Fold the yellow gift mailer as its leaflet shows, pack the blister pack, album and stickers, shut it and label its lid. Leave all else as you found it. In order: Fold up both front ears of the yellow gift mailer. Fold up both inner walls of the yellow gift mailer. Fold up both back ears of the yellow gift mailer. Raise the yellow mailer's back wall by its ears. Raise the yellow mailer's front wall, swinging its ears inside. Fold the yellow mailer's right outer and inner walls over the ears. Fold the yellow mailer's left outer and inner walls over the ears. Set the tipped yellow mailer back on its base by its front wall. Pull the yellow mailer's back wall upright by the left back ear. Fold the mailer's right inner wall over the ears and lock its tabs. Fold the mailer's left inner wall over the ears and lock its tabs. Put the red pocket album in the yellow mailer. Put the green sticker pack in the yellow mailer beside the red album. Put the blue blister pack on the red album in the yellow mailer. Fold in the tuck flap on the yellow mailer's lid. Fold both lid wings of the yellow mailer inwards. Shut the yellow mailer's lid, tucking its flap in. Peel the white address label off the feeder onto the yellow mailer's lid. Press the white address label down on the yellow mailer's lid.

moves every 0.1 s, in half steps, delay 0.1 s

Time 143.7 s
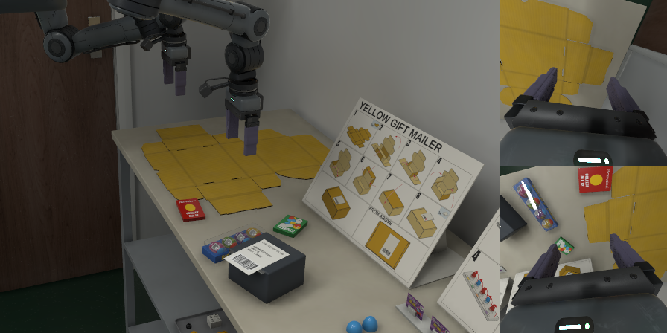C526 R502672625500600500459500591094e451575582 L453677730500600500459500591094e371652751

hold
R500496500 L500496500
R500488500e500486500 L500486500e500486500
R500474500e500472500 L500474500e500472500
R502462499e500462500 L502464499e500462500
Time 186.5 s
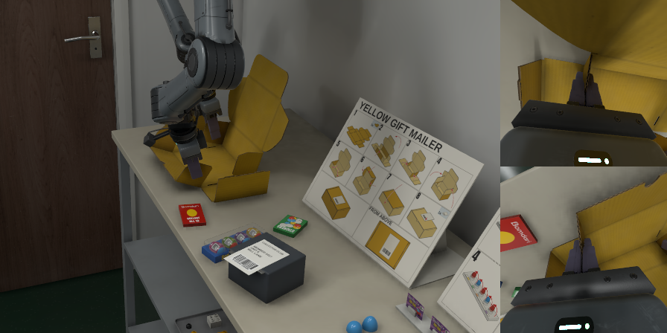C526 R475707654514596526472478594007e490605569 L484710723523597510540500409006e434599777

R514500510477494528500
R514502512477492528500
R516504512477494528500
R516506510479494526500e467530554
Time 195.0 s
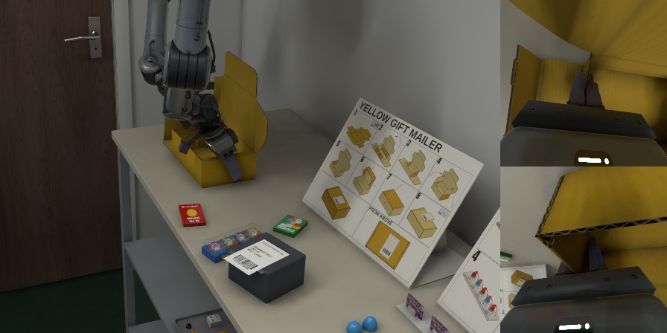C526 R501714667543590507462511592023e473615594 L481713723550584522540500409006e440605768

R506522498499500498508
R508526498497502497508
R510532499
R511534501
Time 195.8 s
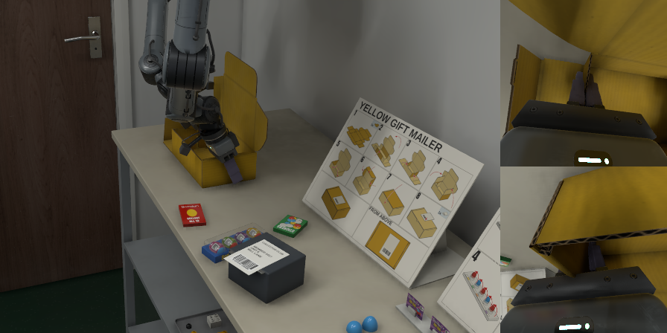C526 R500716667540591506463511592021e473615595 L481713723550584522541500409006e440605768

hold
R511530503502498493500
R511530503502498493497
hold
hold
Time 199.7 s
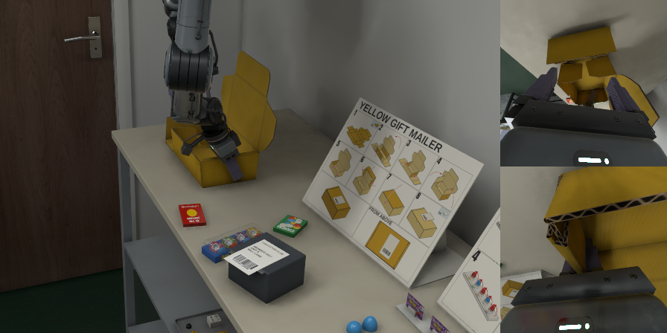C526 R501714668538591518460499591013e475613588 L466687734518589459596493526094e415570800

L500502500482410541500
L500502500482408541500
L500500500482408543500
L500500500480408544500
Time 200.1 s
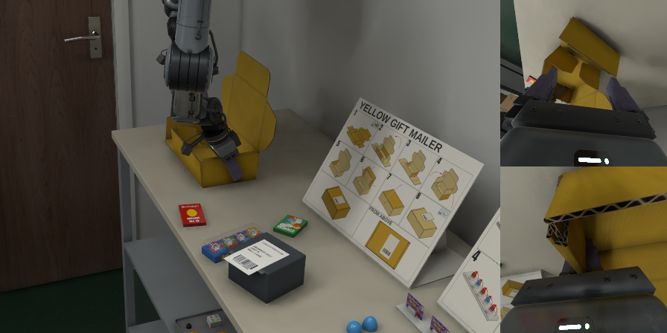C526 R501714668538591518460499591013e475613588 L465688734518589459554526580094e413571798

L500500500480408542500
L500500500482408541500e495502497
L501502502481416539500
L502514508477448522500
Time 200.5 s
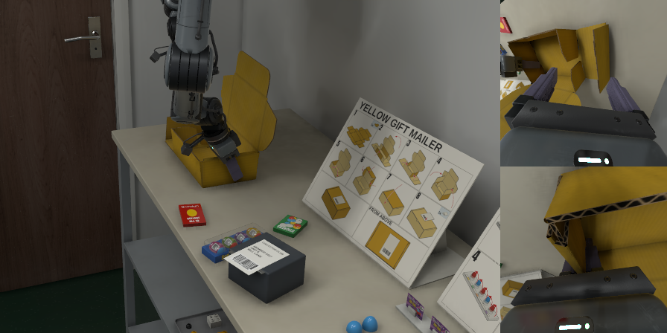C526 R501714668538591518460499591013e475613588 L466687734518589458481545587094e412572798

L505526515473482500500
R500504500507500502500 L506528519471498488500
R499502498511500503500 L505530517473502487500
R499502498511500503500 L508542506481500491500
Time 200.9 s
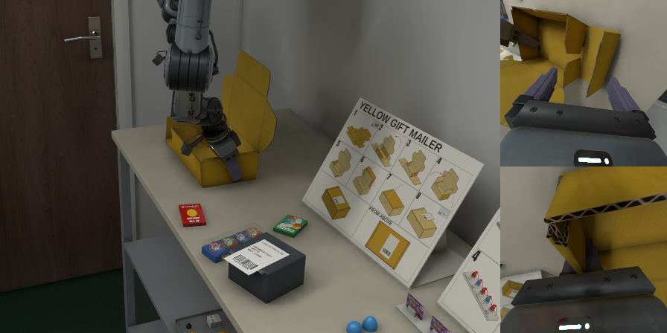C526 R501714668537591520460496591013e475613585 L467693737524579444468561572094e412576796

R500502500509500503500 L508554493490500495500
R500502500507500502500 L507562481495500497500
L509562481
L510540480
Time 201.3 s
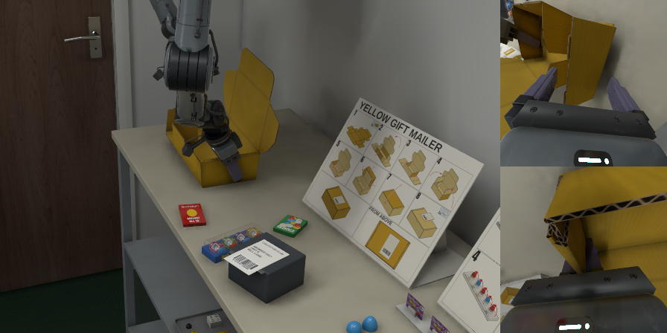C526 R501714667535590525460490591013e475612583 L468705735527573437471568567094e417587789

L510514478
L509502481
L508496479
L507480483503500501500
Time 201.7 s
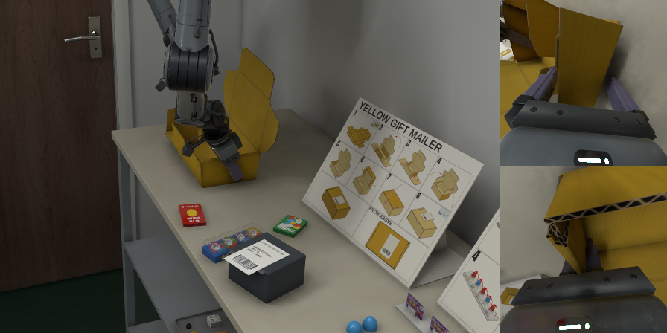C526 R501714667535590525460490591013e475612583 L471708731527573438471568567094e418589787

L506464486505500503500
R500504500499500498500 L507460483505500503500e495476518
R499504503497500497500 L511462476
R499504503492500496500 L516468466502500499500
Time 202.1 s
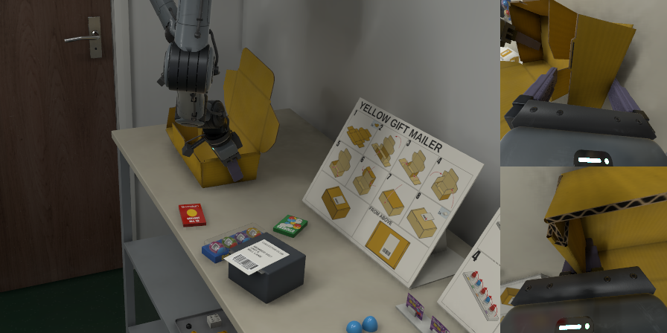C526 R501714667535590524460492591013e475612584 L472700726526576440469565570094e417585790

R499504503492498496500 L517472459
R499504503494498495500 L518478457501500502500
R499504503494500495500 L520484456503500501500
L521488454503500501500
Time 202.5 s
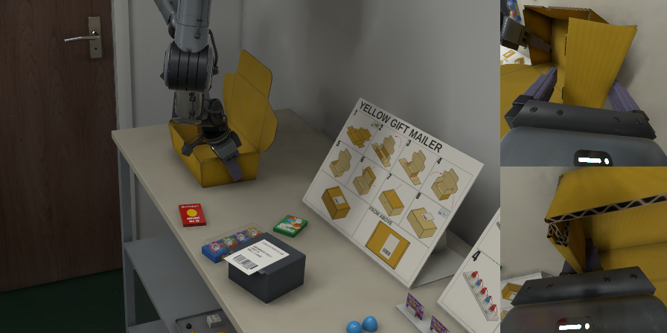C526 R501714668538591519460498592013e474613587 L476695718525578442469563571094e417586789

L517494459503500501485
L508502479
L499508503500500500471
L495510512
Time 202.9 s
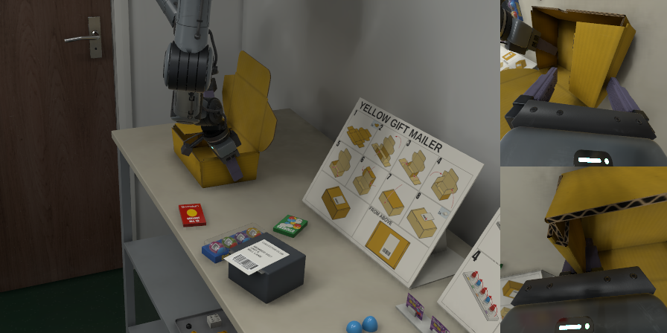C526 R501714668538591518460498592013e474613587 L478695713524579444468561572073e419588788

L495510512500500500477
L495510512
L496508508
L495510506511500501500
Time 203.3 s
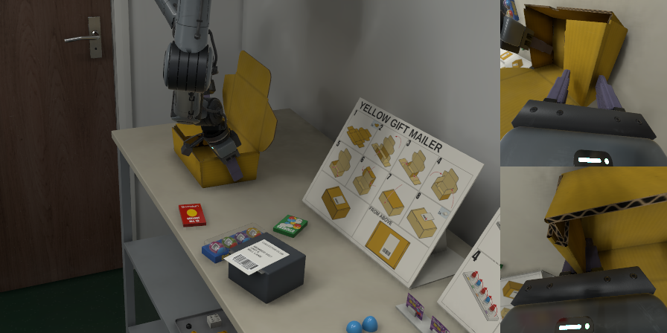C526 R501714668538591518460498592013e474613587 L477697716524579444468561572050e418588788

L498510501523498501500
R499504503502498499500 L500508494528496502500
L498508494528496502500
L499508496528498502500e507512489
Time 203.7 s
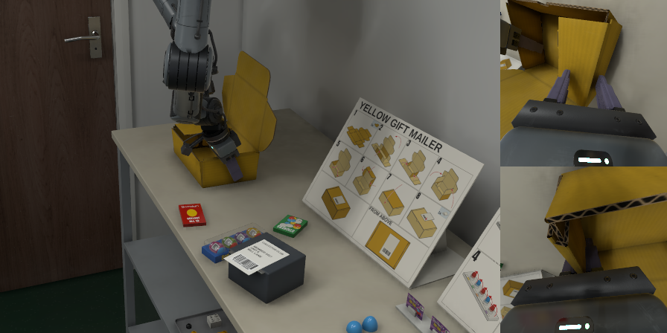C526 R501714668538591518460499592013e474613588 L477699716524588460466546582050e418590786

R500504500502500499500 L499508498530498503500
L501508497530496501500
L499512496529496497500
L499518498532496494500
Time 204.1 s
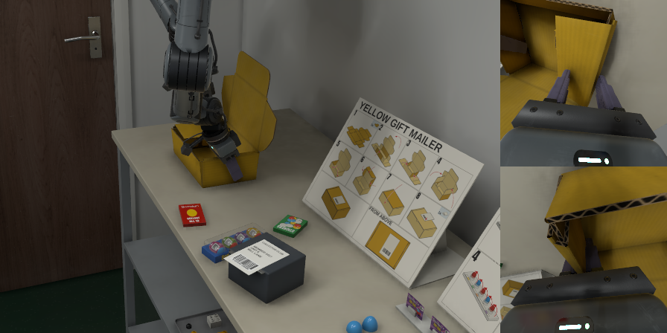C526 R501714668538591518460499592013e474613588 L477701715524595478464530588050e419594782

L502524499533494492500
L502526499532494490500
L501528502532494488486
L500532508529496487500
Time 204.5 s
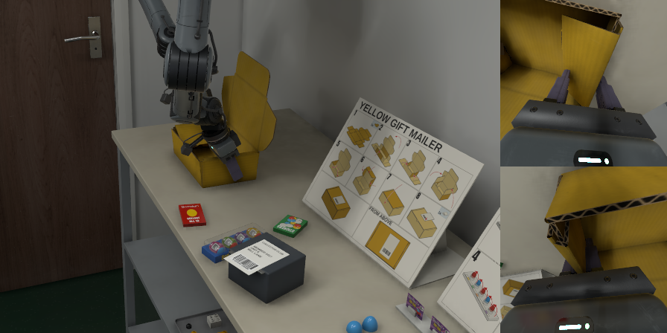C526 R501714668538591517460500592013e474613588 L478706715532595505461508592050e421601773

L499536517526496488490
L496534528528496495474
L496528533528494504500
L496518526518496505500
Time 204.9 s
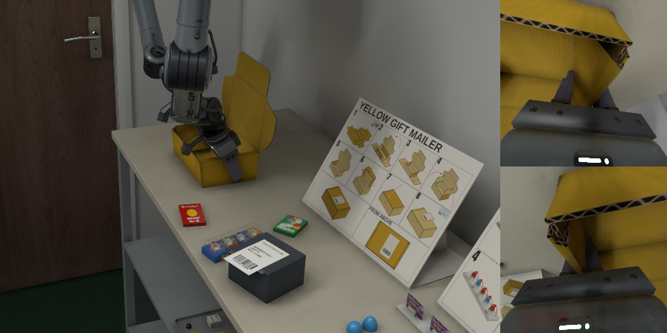C526 R501714668538591517460500592013e474613588 L477713719535591524459492591040e426607765

L497508516509498503500e511504496
hold
R501504497
hold
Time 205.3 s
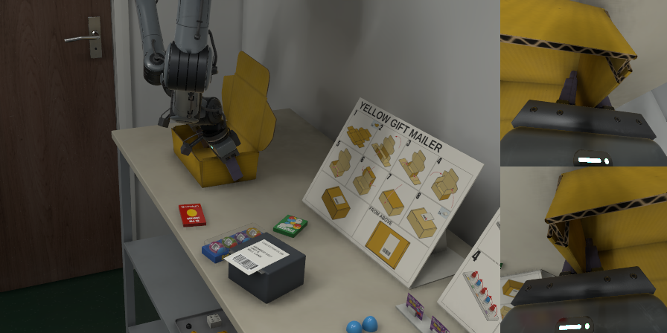C526 R501714668538591517460499592013e474613588 L477714720534590526458489590025e427607764

hold
hold
hold
hold
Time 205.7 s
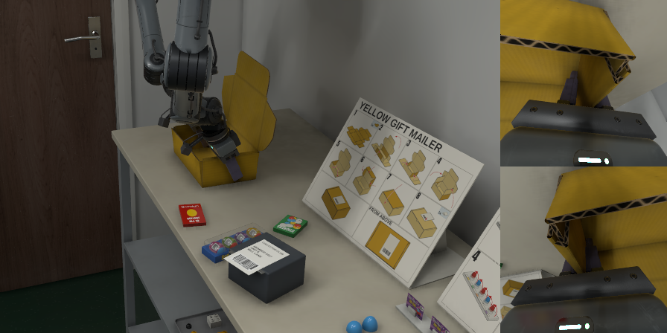C526 R501714668538591517460499592013e474613588 L477714721534590527458489590024e427608764

L501502504502500499497
hold
hold
L499500503
